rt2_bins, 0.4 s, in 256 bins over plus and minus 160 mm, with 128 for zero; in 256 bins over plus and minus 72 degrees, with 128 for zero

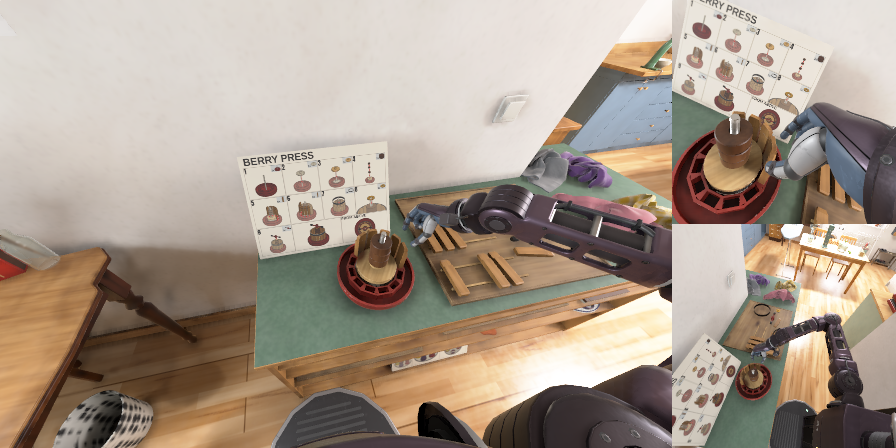R 430 -254 975, 1 38 -92, 100 -1 0, 23, tips 13 15 105, 13 64 106, 5 37 62, -8 34 55, -18 33 50. Base. Camera 128 -18 1380, 67 -13 -73, -19 -98 0

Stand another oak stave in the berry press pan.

0 128 130 128 128 128 128 182 128 128 128 128 128 128 128 128 128 128 128 128 128 128 128 129 104 128
